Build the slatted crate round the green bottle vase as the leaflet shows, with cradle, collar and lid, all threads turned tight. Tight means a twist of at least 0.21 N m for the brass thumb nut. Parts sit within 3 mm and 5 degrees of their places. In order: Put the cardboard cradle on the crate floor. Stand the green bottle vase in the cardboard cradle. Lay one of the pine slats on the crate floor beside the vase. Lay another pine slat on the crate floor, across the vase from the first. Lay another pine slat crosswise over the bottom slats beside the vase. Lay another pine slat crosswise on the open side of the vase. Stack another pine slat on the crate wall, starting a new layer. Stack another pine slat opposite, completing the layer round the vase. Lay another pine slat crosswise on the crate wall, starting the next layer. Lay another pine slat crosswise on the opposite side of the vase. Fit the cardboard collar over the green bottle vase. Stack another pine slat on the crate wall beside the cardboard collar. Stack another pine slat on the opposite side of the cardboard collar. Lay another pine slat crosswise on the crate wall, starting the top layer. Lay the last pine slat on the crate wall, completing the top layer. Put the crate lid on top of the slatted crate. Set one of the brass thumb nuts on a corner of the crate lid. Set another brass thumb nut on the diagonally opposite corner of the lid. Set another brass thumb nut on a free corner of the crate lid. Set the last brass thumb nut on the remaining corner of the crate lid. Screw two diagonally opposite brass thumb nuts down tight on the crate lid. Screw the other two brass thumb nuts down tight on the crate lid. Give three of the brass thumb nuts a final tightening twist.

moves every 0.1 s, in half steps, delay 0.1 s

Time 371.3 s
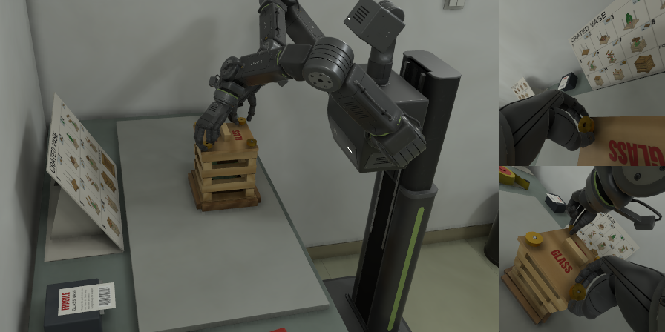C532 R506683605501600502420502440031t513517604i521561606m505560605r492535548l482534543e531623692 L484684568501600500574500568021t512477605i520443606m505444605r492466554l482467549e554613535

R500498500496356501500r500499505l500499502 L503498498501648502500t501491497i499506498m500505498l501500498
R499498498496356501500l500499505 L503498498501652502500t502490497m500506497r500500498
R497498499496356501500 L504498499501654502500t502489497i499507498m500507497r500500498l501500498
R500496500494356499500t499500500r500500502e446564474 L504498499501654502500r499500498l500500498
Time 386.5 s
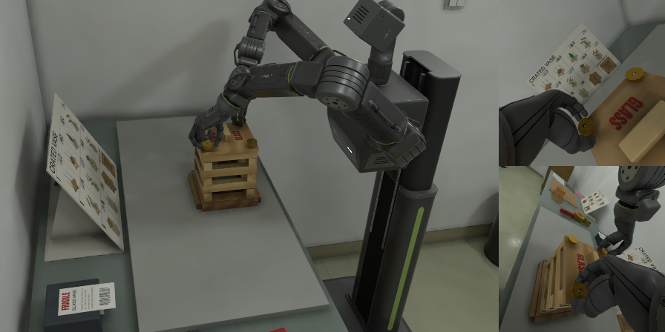C532 R505684605501600502448503415020t511523604i520556605m505555605r491534550l482534544e530629697 L484683568502600501594498534031t512483604i520439606m506438605r492467555l482467548e557614524

R503498498498644504500 L503500498495350503500l500500501
R503498498498644504500e502410387 L504502499497390502500l500500502e466506603
R503498498501638504500e512408368 L506504501497436502500
R504498495501604504500t505511497r500501499l500501499
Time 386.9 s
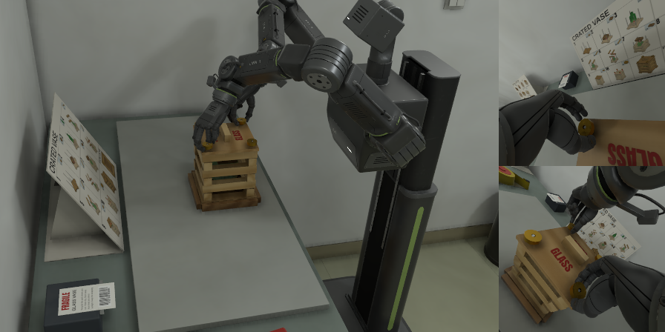C532 R506684605502600500404502474020t511523604i520556605m505555605r492535548l482534543e531616683 L484684568500600501554499584032t512483604i520439606m506438605r492467555l482467549e552613540

hold
R503498498
R502498499501510502500
hold
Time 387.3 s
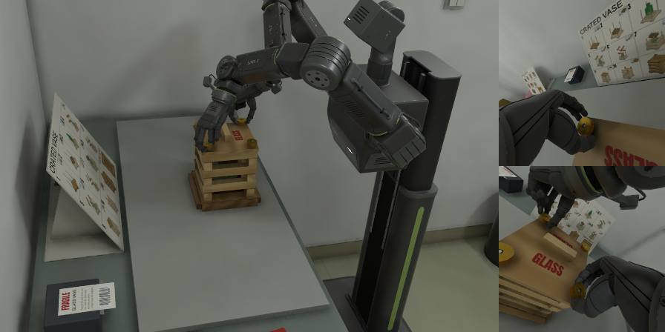C532 R506684605501600500400501500020t512523604i520556605m505554605r492536547l482535543e532611676 L484684568500600500551500586032t512483604i520439606m506438605r492467555l482467550e551614542

hold
hold
R502498496500496500500t503509498i499495499m500497499 Lt500498500i500504499m500502500
R503498498500492500500t501503500i500498500m500499500 L502500499500502500500t500496500i500507499m500504500
R503496498500484500500t500499500i500501500m500501500 L502500499500504500500i500506500
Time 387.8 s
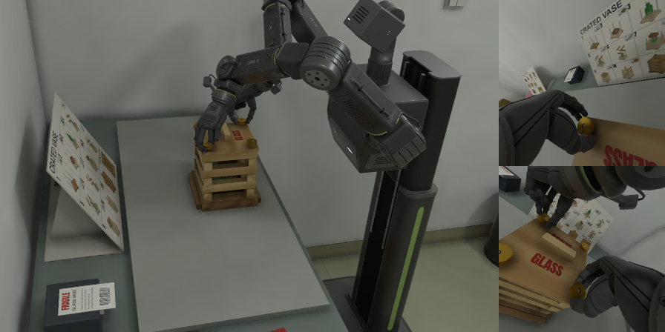C532 R506684605500600500400500500020t512523604i520556605m505554605r492536547l482535543e532611676 L484684568500600500551500586030t512482604i520441605m506439605r492467555l482467550e551614542

R503494498500470500500t500499500i500501500m500501500 L502500499500506500500t500496500i500504500m500504500
R503492498500438500500t500498500i500502500m500502500e497534563 L503498498500514500500t500497500i500504500m500504500
R503492498500402500500t500498500i500502500m500502500e496560593 L503498498500530500500t500501500i500505500m500504500
R503494501500376500500t500497500i500504500m500503500e494582608 L504498499500566500500i500500499m500504500
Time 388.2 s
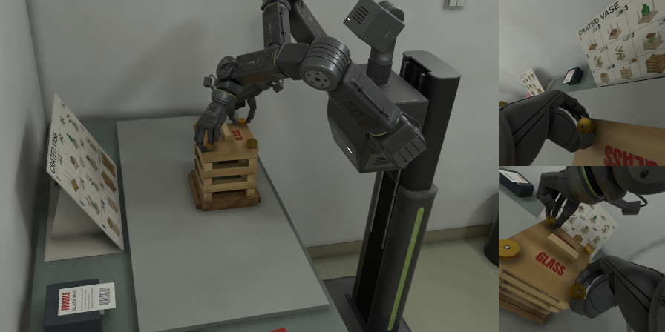C532 R506683605501600500402501480025t512520604i520558605m505557606r492536547l482535543e532615683 L484684568500600500555500584022t513480604i520446606m506444605r492467555l482467550e552613541

R503496501498362501500i500502500m500503500 L504500499500604500500t500495499i500502499m500501500e520514392
R500496500498358501500 L504498499502634499500t500489498i499504499m500501499r500499498l500500498
R499496498497356502500t501499500m500502500r500499504l500499501 L504498499502648499500t500485497i499507499m500504498r500500497l501500498
R499496498497356502500i500501500r500499503l500498505 L503498498503652501500t500487497i499507498
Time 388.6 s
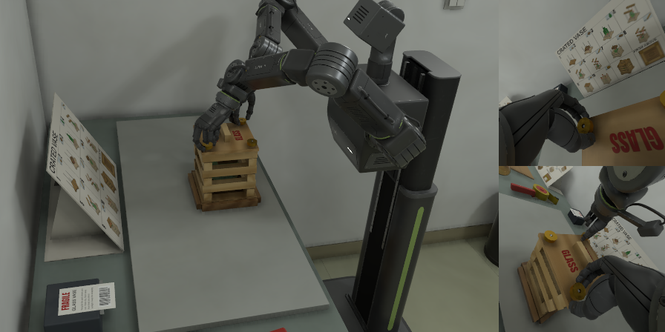C532 R506683605501600502440503420030t511518604i520561605m505561606r492536548l482535543e530629698 L484684568501600500590499544021t513479604i520445606m505444605r492466554l482467549e555616523

R499496498496356501500 L503498498501654502500i499508498m500506498r500500498l501500498e517582372
R500498500494356499500r500500502l500499502 L502498496502654503500r500500498
R502498499496356498500l501499502e438554453 L502498496502654503500r500500498l500500498
R503500498496354498500l501499502 L499498496504654502500
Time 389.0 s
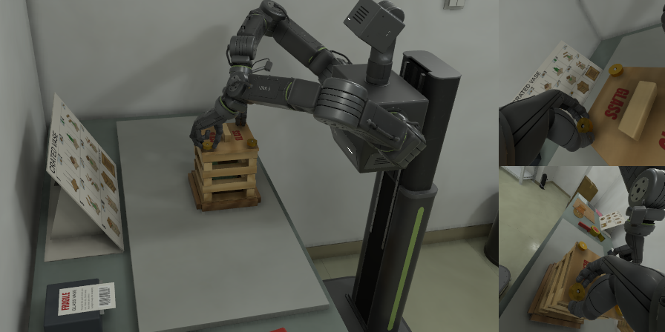C532 R505683605499600502512503401031t512518604i520562605m505561606r492535551l482533547e522641697 L484684568502600498593498464020t513478604i520446606m506444605r492466551l483467547e557630505

R503500498498360497500r500500502e436528418 L499498496504654502500r500500498l500500498
R503504498497396495500 L499500496506656501500e436600517
R503506498498438497500r500500502l500500501 L501500497507650500500
L500498500507612500500r499499498l500499499
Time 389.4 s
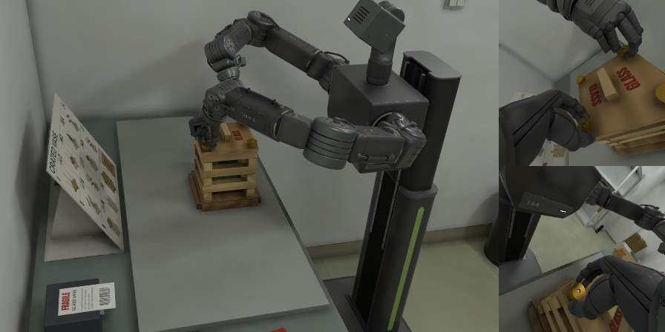C532 R505683605499600500571501430031t512517604i520562605m505561606r492535553l482532549e514645687 L484684568500600497538497407021t515478604i521445606m506445605r492467549l482467545e549646504

hold
Rr500499501l500501501 Lt497488497i498509497l500499499
L503498501502510499500
hold
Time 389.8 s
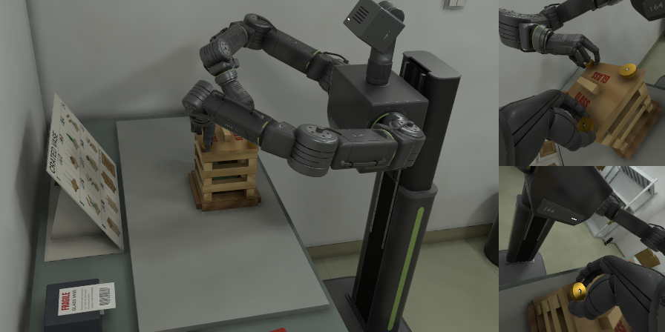C532 R506684605499600500576501435031t512517604i520562605m505561606r492534555l482533550e514645686 L484684568499600500500500400021t515478604i520445606m506445605r491466548l482466544e545650508

L500498500t497488497r500499499l500499499
hold
hold
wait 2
R500500500
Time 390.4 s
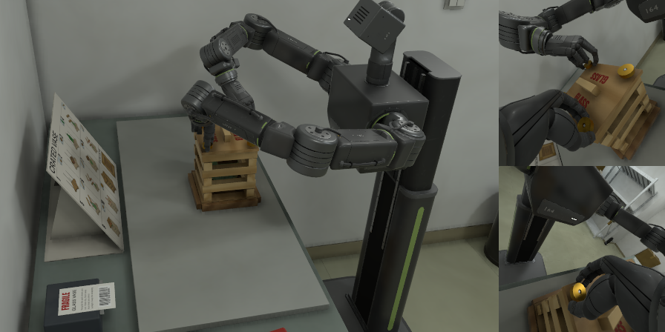C532 R506684605499600500576501435031t512517604i520562605m505561606r492534555l482533550e514645686 L484684568499600500499500400021t514478604i520446606m506445605r492464547l482465543e545650508

hold
Lt496488497r500499500
R500500500
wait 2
L502500499500500500500
hold
Lt501489497
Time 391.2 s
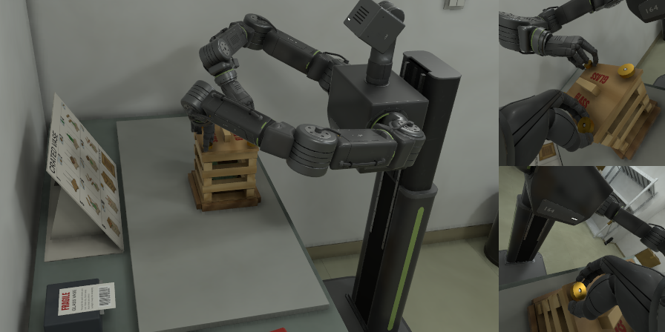C532 R505684605499600500576501435031t512517604i520562605m505561606r492534555l482533550e514645686 L484684568499600500499500400020t510478604i520445606m506445605r492464547l482465543e545650508

hold
L502500499500500500500
Lt502489497
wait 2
R502498499500502500500t500503501i500496500m501496500 L502498499499496498500t502492498i499506498m500504498
R502498499499504498500t500504501i500494500m501494500 L503498501498492497500t500498500i500502500m500501500
Rt500505500m500494500 L503496501499482496500t500501500i500499500m500499500
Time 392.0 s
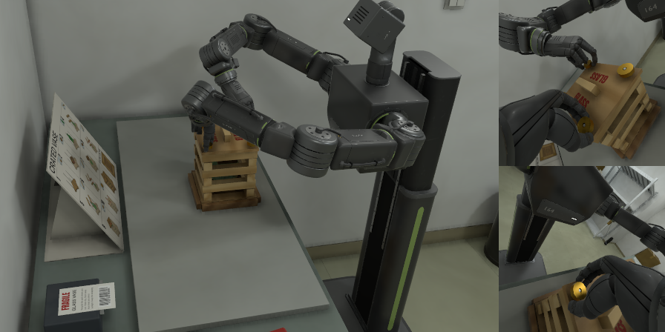C532 R505684605499600500576500435027t512519605i520559606m506558606r492534555l482533550e514645686 L484684568499600500500500400021t511478604i521445606m506444605r492464547l482465543e545650507

R503500501499506498500t500506500i500499500m500499500 L503492501501468497500t500501500i500499500m500499500
R501500502500514500500t500506499m500500499 L503492501499432498500t500502500i499498500m500498500
R503500501500528500500t500502499i499497499m500497499 L503490501500396500500t500502500i500498500m500498500e553444461
R503498501503562501500t501506498i499493499m500493498r500500499l500500499 L503492501500366500500t501504500i500494500m500496500r500500501l500500501e562416470
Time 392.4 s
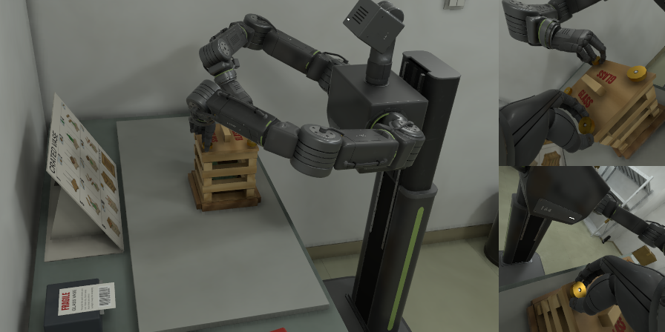C532 R505684605500600500571500430022t512523605i520558606m505558606r492534555l482533550e514645688 L484684567500600499529499404026t510480604i520442606m506442605r492464547l482465543e549646504

R503498501500598500500t501510497i499491498m500491497r500500497l501500498 L506494501501352502500i500494499r500501503l500501503e563388496
R504498502500624500500t502512497 L506496501502348503500t502502500i499497499l501503504
R502498503498638501500t502513497m499494498l501500498e562462562 L505496504502348503500t501500500r500502505l500501503
R502498503498642501500r500500498l500500498 L502496503502346503500i500501500r500500503
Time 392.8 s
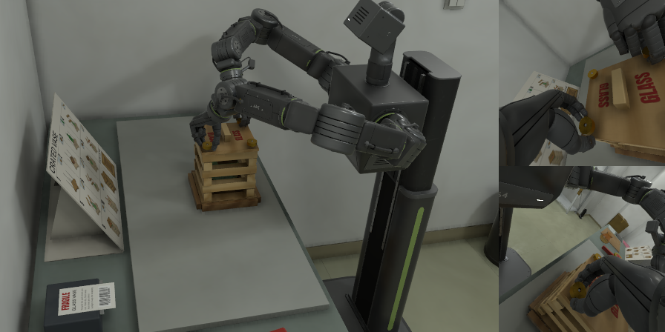C532 R505684605500600502522502402020t511523604i521556605m506555605r492534553l483533548e522642697 L484683568502600499589498454032t512483604i520438605m506439605r492466551l482467546e558629505

R503498501497644499500t503512497r500500498l500500498e558428521 L500496500501344504500r500500503l500500501e503394624
R504498499496644501500r500500498l500500498 L499498498499344506500r500500503l500500502e485426629
R504498499497644502500 L498496497496344505500m499500500r500500502
R503498498497644502500t503512497r500500498l500501498 L499498496495344503500r500500502
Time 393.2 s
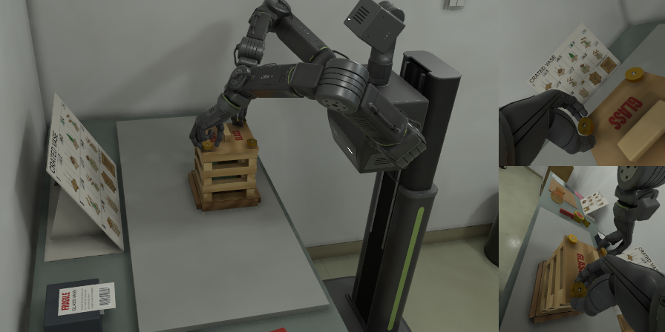C532 R505684605501600501448502415019t511524604i521556605m505555605r492534550l482533546e530630698 L484683568502600501594498533032t512483604i520438605m506439605r492466554l481466548e557615523

R502498499499644503500e517398408 L502500496497350502500l501500501e459490642
R502498499499644503500 L504504499497390502500r500501501
R502498499501638504500t504512497r500501499l500501498e509408368 L506504501497434502500
R501498497502604506500 L504504499l500501501
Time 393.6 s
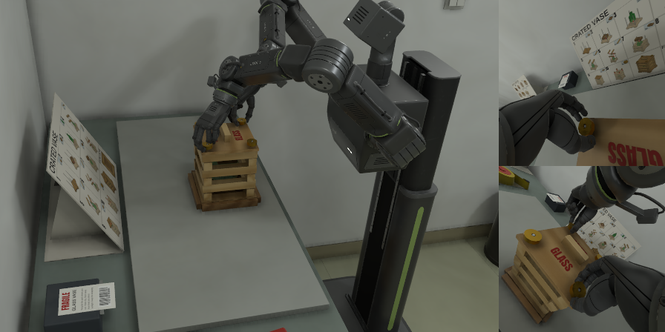C532 R506684606502600500403502474019t512524604i521556605m505554605r492534549l482534544e532615683 L484684568500600501554499584032t512483604i520438605m505439605r492466556l482466549e552614540

hold
Rm500496498r499501499
L501500502
hold
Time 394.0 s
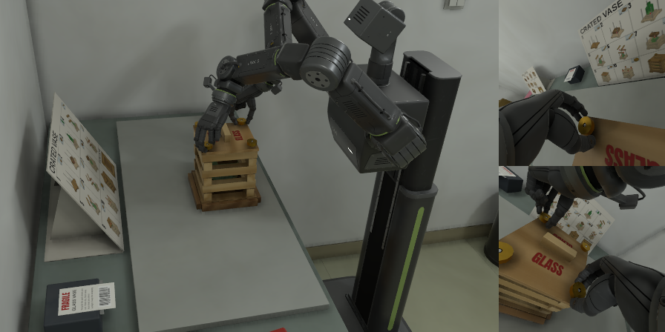C532 R506684605500600500400500500019t512523605i520556605m505554605r491535548l482535543e533610675 L484684568500600500551500586032t512483604i520438605m505439605r492467556l482467550e551614542

hold
R502498499500498500500t502510497i499495498m500497499r500501499 L502500499500502500500t501498500i500502500m500503500
R502498499500494500500t501503500i500498500m500499500r500501500 Lt501495500i500504500m500505500
R502496499500484500500t500499500i500501500m500501500r500499500 L502498499500504500500i500504500
R502494499500470500500t500499500i500502500m500501500r500499500 L503498501500506500500t500496500i500504500m500505500
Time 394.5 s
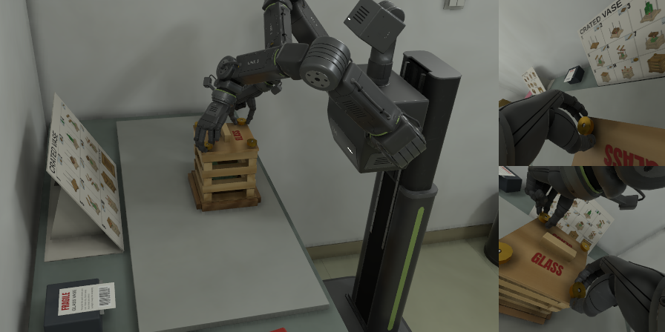C532 R506684605500600500400500499021t512522605i521556605m505554605r491536547l482535543e533611676 L484684568500600500551500586026t513480604i520441605m505442605r492467556l482467550e551614542

R503492498500436500500t500499500i500502500m500502500 L503498501500516500500t500501500i500504500m500505500
R503492498500402500500t500498500i500503500m500503500e495562595 L503498501500530500500i500504500m501500500
R503494501498376501500t500495500i500505500m500506500r500500501l500500501e495582610 L503498501500566500500i500505500
R501494502498364501500t501496500i500503500m500506500r500499503 L503498501500604500500t500497500i499501500m500503499e521512396
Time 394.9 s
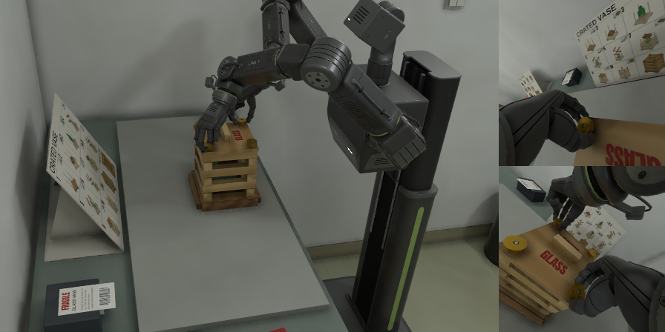C532 R506684605501600501407501464026t512519605i521559605m505558605r491535547l482535543e532618688 L484684568500600500559500580023t513480604i520445605m505444606r492467556l482467550e553613539

R501496502497358502500t501498500m501504500l500499503 L504498499500632500500t500492499i499502499m500506499r500499498l500500499
R502496499497356502500i499500500m501501500r500499505l501497504 L504500499502648499500t501488497i499505498m499508497r500500497l501500498
R499498498496356501500r500500504l501498505 L503500498503652501500t500488497i499507498m500508497
R499496498496356501500r500500503l500500503 L503498498503654501500r500500498l501499498e517582369
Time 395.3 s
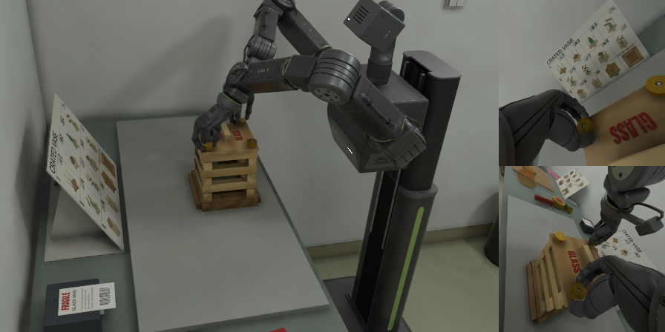C532 R506683605500600502456502410033t512517605i520561605m505562605r492534552l482533546e529633699 L484684568502600499597499525021t514478604i520445605m505444606r492466554l482467549e556619518

R500498500496356498500r500500502l500500502 L503498498502654503500r500500498l501500498
R502498499496356498500r500500502 L502498496502656503500r500500498l500500498
R503500498496354498500l500500501e433540430 L502498496504654502500i499505498r500500498l500500498
R505502497495360496500 L499498496504654502500
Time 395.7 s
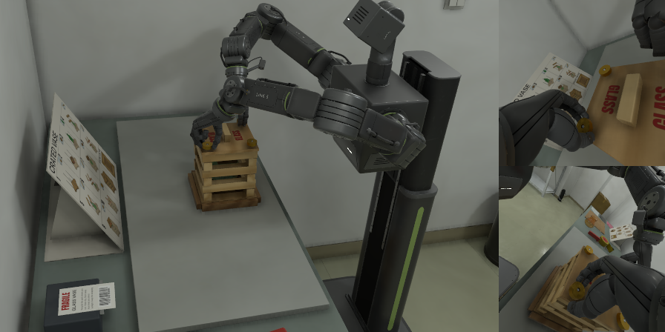C532 R505683606499600502530502405033t512517605i520561605m506562605r492534555l482532549e520643694 L484684568501600498584498446021t513478604i520446605m506444605r492466551l483467546e556635503

R505504497497396495500 L501498497506656501500r500500498l500500498e438602516
R503506498 L501498497507650500500
R503504501501474497500 L503498501507612500500
Lt498490497i499507498r500499498l500499499
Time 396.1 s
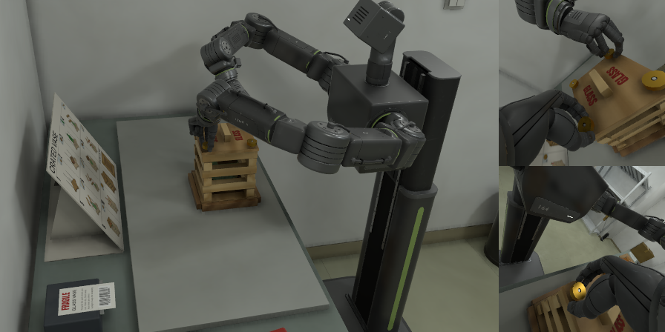C532 R505684605500600500575500433033t512517605i520561605m506562605r492534555l482533550e514646686 L484684568500600498519498402020t514478604i520444605m506445605r492467549l482467544e547648506

L506498501504530499500
hold
Lt498493498i500505499m500504498r499499499l500499499
hold
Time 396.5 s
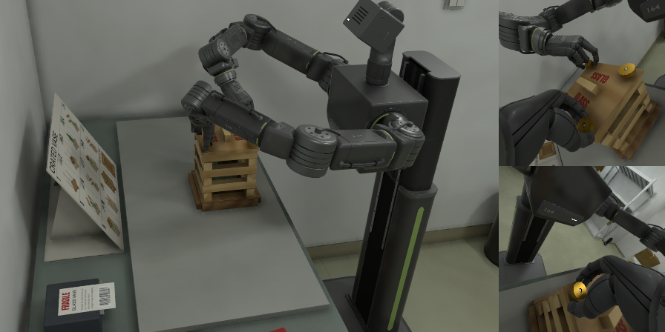C532 R505684605500600500576500435033t512517605i520561605m506562605r492534555l482533550e514646686 L484684568500600500499500400020t513478604i520445605m506445605r492466548l482466543e545650508

hold
R503498498t500504500i500497500m500497500 L503498501500496500500t499494499i500503499m500503499r500499500e499492503
R506498498499502503500t500506500i500495500m500495500 L503498501500492500500t500498500i500501500m500501500r501500500
R506498498499504503500t500506500i500495500m500495500 L503494501500484500500t500501500i500499500m500499500
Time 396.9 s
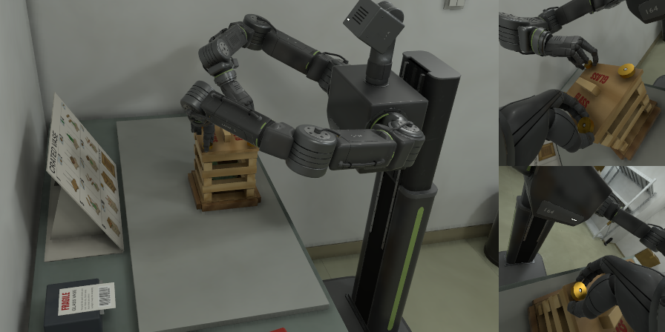C532 R505684605500600500576500435029t513518605i520560605m506560605r492534555l482533550e514645686 L484684568500600500500500400021t512479604i520445605m506445605r491465547l482465543e545649508

R504498499498506501500t500506500i500495500m500495500 L503492501500470500500i500498500m500499500r500501500
R503498501500514500500t500501500i500495500m500495500 L502492499497434499500t500502500i500498500m500498500
R503500501500528500500t500504499i500499500m500499500 L502492499497396499500t501502500i500497500m500497500e552446462
R503500501500562500500t501509498i500497499m500498499r500500499l501500499e527488540 L504492499498366501500t501503500i500497500m500497500e563412471
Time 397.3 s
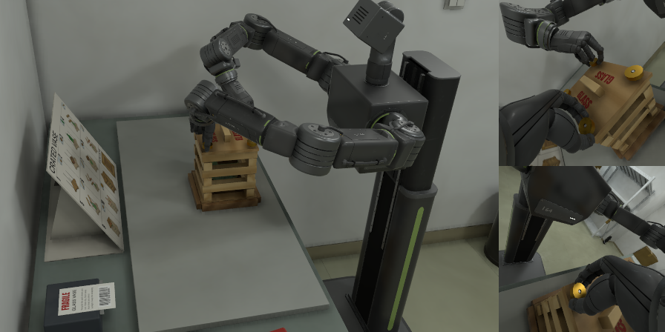C532 R506684605500600500573500432023t512521605i520556606m506556606r492534555l482533550e515645688 L484684568500600499521499402025t512481604i521443605m506443605r492465547l482465543e549646504

R503500501500598500500t502514496i499495498m499495498r500500497l501500498 L506494501501352502500t500502500m500496500r500500501l500500501e565384499
R503498501500624500500t503515496i499494498m499495498 L507496503502348503500t500501500i500498500r500501505l500502504
R504498502500638500500t503515496i499492498m500494498l501500498 L505496504503348505500r500500504l500501503
R504498499498642501500r500500498l501500498e563444542 L503496501503346505500r500500503l501502503e524370610
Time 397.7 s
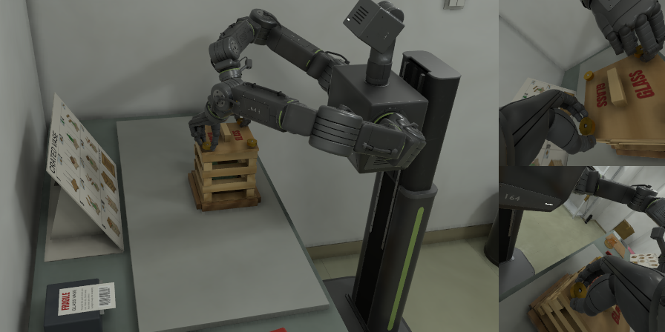C532 R506684605500600502531502405020t511523605i520556605m505556605r492534553l482533548e522641697 L484684568502600498584497445031t512483604i521440605m506439605r492466550l482466545e558627507

R504498499498644501500m500493498r500500498 L501496497501346504500i499499500r500500502l501500504e503400621
R504498499497644502500r500500498l500500498 L499496496498344504500e478442617
R504498499497644502500e533414467 L499496496496344505500r500500502
R503498498497644502500t504513496r500500498l500500498 L499498496495344503500r500500502l500500501
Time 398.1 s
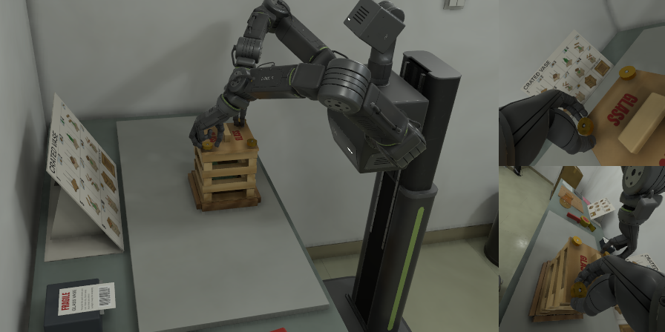C532 R506684605501600502456502410020t511524604i521556606m505556605r492534551l483533546e530629698 L484683568502600501597497524032t512483604i520439605m506439605r492466553l482467549e557615524

R503498498498644504500 L502500499495352503500e457494636
R502498499498644504500 L504504502497390502500r500500502e470498612
R502498499501638504500m500493497r500501498l500501499e508410371 L506506501497434502500
R503498498501602504500
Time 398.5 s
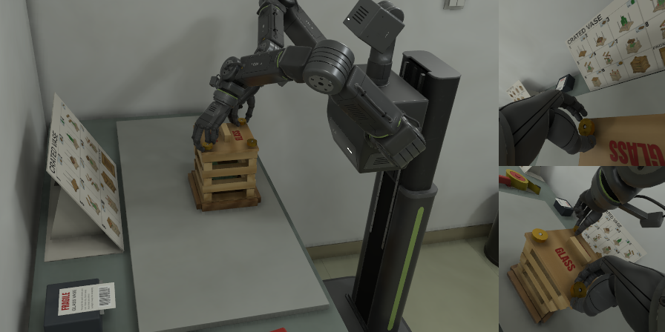C532 R506684605502600500406502465020t512523604i521556606m505555605r492533549l482533544e531615683 L484684568501600501557499582032t512483604i520438605m506439605r492466555l482467550e552613541

R503498498501562504500
hold
R502498499501510502500
hold
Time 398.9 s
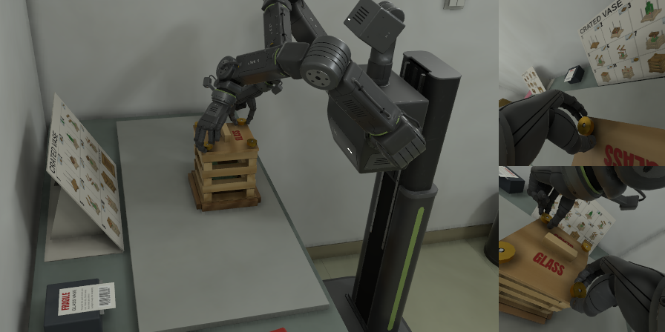C532 R506684605500600499400500500020t512523604i521556605m505555605r492534548l482534543e532611675 L484684568500600500550500586032t512483604i520438605m506439605r492466556l482467550e552614543

hold
R502498499500498500500t503511498i498494499m500496499r500501500l500501500 L502498499500502500500t500498500i500502500m500503500
R502498499500492500500t501504499i499498499m500499499 L503498501500504500500t500495500i500504500m500505500
R502496499500484500500t500499500i500501500m500501500r500499500l500499500 Lm500505500
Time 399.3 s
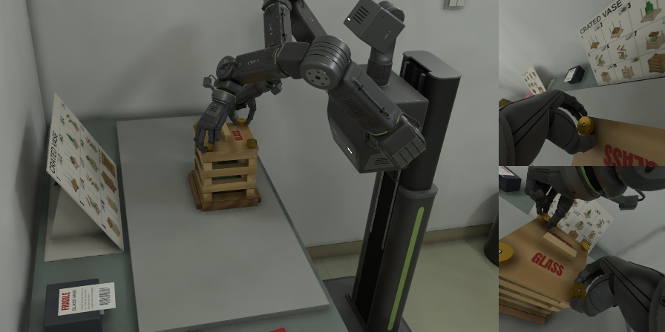C532 R506684605500600500400500500020t512523605i520556606m505555605r492535548l482534543e532611676 L484684568500600500551500586030t513482604i519439605m506440605r492466556l482467550e552614543

R502494499500470500500t500499500i501501500m500501500r500499500l500499500 L503498501500506500500t500496500i500504500m500505500e503496501
R504492499500438500500t500499500i501502500m500502500 L502498499500514500500t500496500i500504500m500501499e505494494
R504492499500402500500t500498500i500503500m500503500 L502498499500530500500t500501500i500504500m500500499
R504494502500376500500t500496500i500505500m500505500r500500501l500500501e496582612 L503500501500566500500t500499500i500499500m500502499e514502435
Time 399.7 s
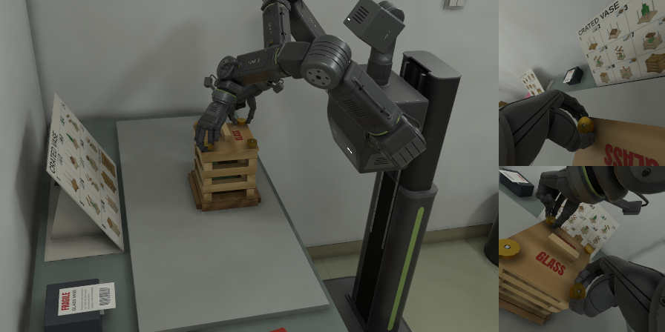C532 R506684605501600500402501480025t512521605i521558606m505558605r492534548l482534543e532615684 L484684568500600500555500584023t513479605i520444605m506443605r492466556l482467550e553613542

R503494501498362501500i499503500m500504500r500499502l501499502 L503500501500604500500t500494498i500501499m499505499r500500499e513528377
R500496500497358502500r500501504l501499504 L504500499500634500500t501489497i500504498m499507498r500500497l500500498
R501496497497356502500t501499500m500501500r500500504 L503498498503648501500t501488497i499507499m500508498
R499496498496356501500r500499503 L503498498503652501500i499506499l501500498
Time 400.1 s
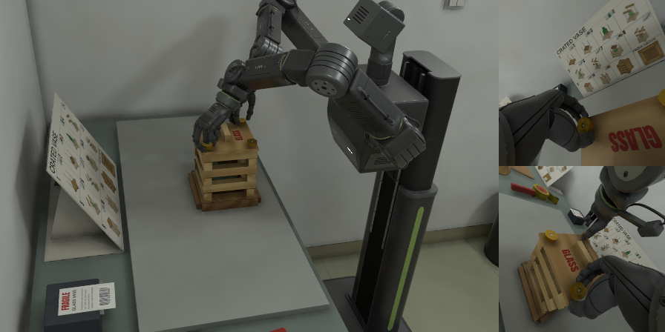C532 R506683605501600502440502420032t512517605i520562606m505562605r492534551l482533546e530630698 L484684568501600499590499544021t513478604i520444605m505444605r492466554l482467549e555617523

R498498501496356501500m500499500r500499502l500500501 L502498499503654501500r500500498l501500498
R500498500494356499500r500500502l500500501e443568476 L502498499501654502500r500500498
R500498500496356498500l500500501 L502498499502654503500t500489497r500500498l500500498
R503498498496354498500l500500502 L502498499504654502500
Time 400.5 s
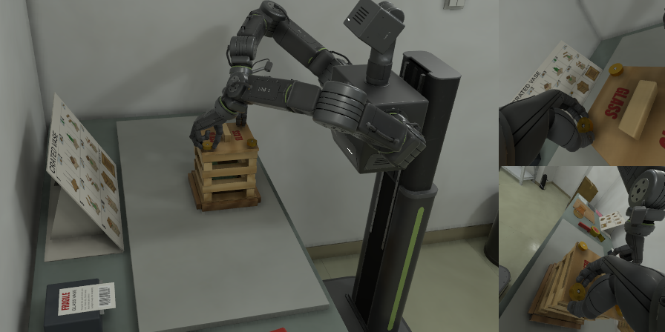C532 R506683605499600502512502401032t513517605i520562606m505562605r492533554l482533548e522641697 L484684568502600498593498464021t513478604i519444605m505444605r492466551l483467546e557631505

R504500499498360497500r499500501e436530418 L502498499504654502500r500500498l500500498e452618480
R506504498497396495500 L502498499506656501500e439594520
R504506499 L502498499506650501500
R504504499499474498500 L503498501506612501500r500499498l500499499
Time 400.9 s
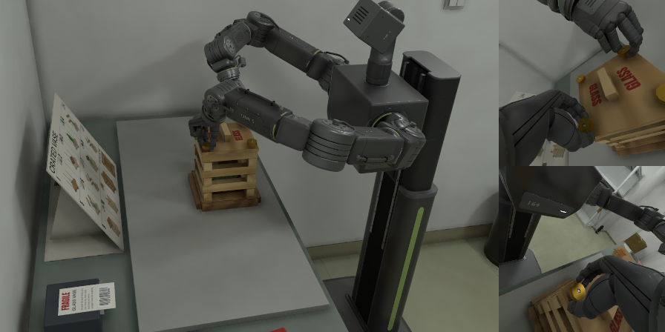C532 R506684605499600500572501430032t513517605i520562606m505561605r491533555l482533550e514645687 L484684568500600498537498407021t514478604i520444605m505445605r492466549l482467544e549647504

L504498502504568499500
hold
Lt498489498r499499499l500499499
Lt497493499i500504499m500504499
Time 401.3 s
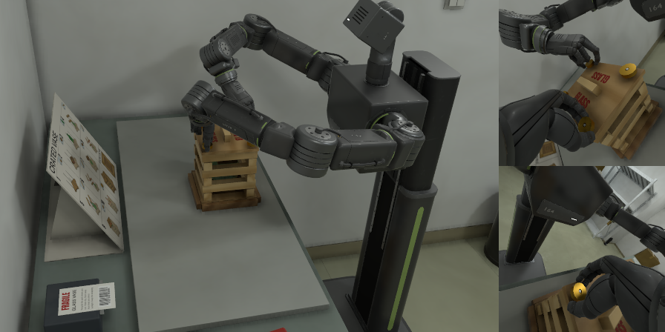C532 R506684605500600500576500435032t513517605i520562606m505561605r491533555l482533550e514645686 L484684568500600500500500400021t514478604i520444605m505445605r492466548l482466543e545650508

L504498502500500500500m500504498
Lt498492498r500499499
hold
Rt500504500i500496500m500497500 Lt499494498i499502499m500503499r500499500
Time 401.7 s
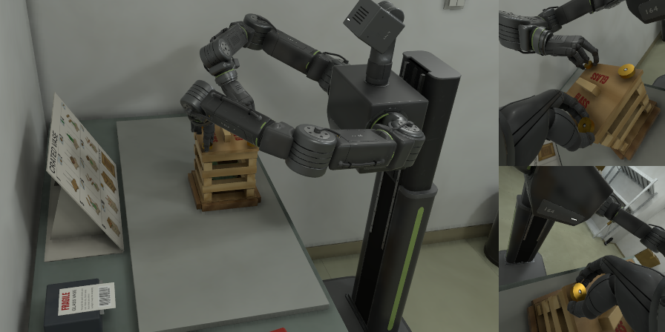C532 R506684605500600500576500435032t513517605i520562606m505561605r491533555l482533550e514645686 L484684568500600500499500400021t512479605i520444605m505445605r491464547l482465543e545650508

Rt500506500i500494500m500495500 L503498501500498500500t500498500i500501500m500501500r500500501
R503500501500502500500i500494500m500495500 L503498501500494500500t500501500i500499500m500499500r500501500
R503500501500504500500t500505500i500494500m500495500 L502496499500484500500t500501500i500498500m500499500
R503500501500506500500t500500499i500498500m500495500 L502494499500470500500t500502500i500498500m500498500e516486484
